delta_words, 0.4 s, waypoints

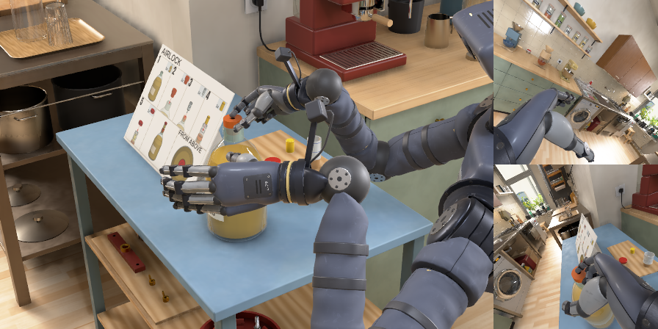R -43 716 1488, -81 57 -13, -12 5 99, 42, tips 15 8 124, 15 86 125, 6 44 74, -10 40 65, -22 40 58. L -85 554 997, -61 22 76, 79 11 61, 96, tips 15 12 123, 21 -106 124, 4 -106 125, -13 -107 122, -28 -104 102. Base. Camera 1799, -1 49 87, 100 3 0

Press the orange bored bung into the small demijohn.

R left 3 down 29 tipaway 0 open 1t500501500i500500500m500500501r500500501l501499502 L right 5 up 1 near 2 tipaway 0 B500500500
